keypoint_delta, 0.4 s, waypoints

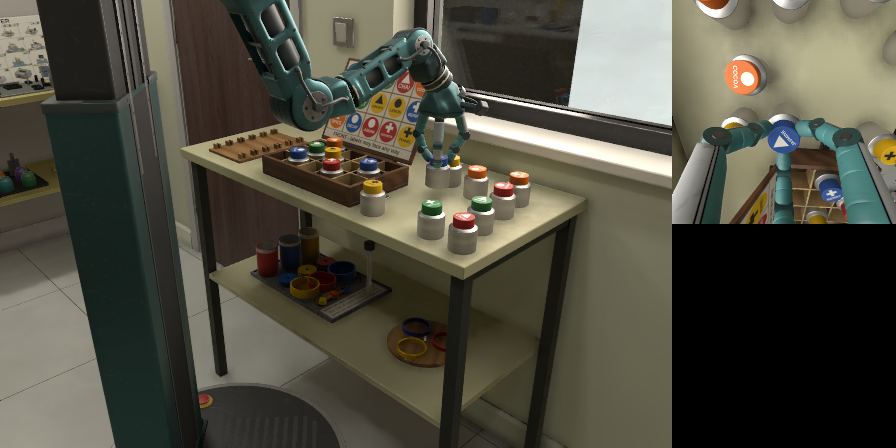R 210 421 1245, 0 100 0, -96 0 -29, 32, tips 0 -25 152, 21 12 152, -21 12 152. Base. Camera 498, -1 42 91, 100 1 0

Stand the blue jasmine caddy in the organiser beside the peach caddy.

R449460524487500488513500505t500509497i487492495m512492494 B500500500
